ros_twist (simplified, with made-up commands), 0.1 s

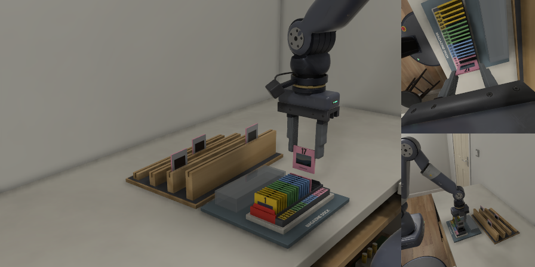R 438 -48 120, 0 0 -100, 99 14 0, 49. Base. Camera -107 641 458, 75 -58 -33, -62 -78 -3

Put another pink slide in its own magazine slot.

twist: {linear: {x: 0.000, y: -0.001, z: -0.023}, angular: {x: 0.00, y: 0.00, z: 0.00}}
gripper: {position: 0.044}
cmd_vel: {linear: {x: 0.000, y: 0.000}, angular: {z: 0.00}}
